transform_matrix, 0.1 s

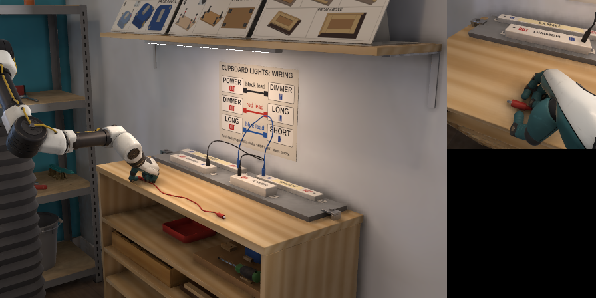R 419 -366 -1, 3 53 -85, 100 -5 0, 12, tips 18 27 107, 18 66 108, 6 44 74, -10 40 66, -22 39 59. Base. Camera -561 -1989 568, 62 74 -24, 77 -64 0
matrix: 0.045 0.999 0.026 0.419 0.847 -0.052 0.529 -0.366 0.529 -0.001 -0.848 -0.001; gripper: 0.012; thumb: 0.018 0.027 0.107; index: 0.018 0.066 0.108; middle: 0.006 0.044 0.074; ring: -0.010 0.040 0.066; little: -0.022 0.039 0.059
base: 0.000 0.000 0.000

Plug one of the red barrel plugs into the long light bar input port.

matrix: 0.045 0.999 0.027 0.418 0.847 -0.053 0.529 -0.366 0.530 -0.001 -0.848 -0.007; thumb: 0.018 0.028 0.107; middle: 0.006 0.043 0.074; ring: -0.010 0.041 0.066; little: -0.021 0.039 0.059
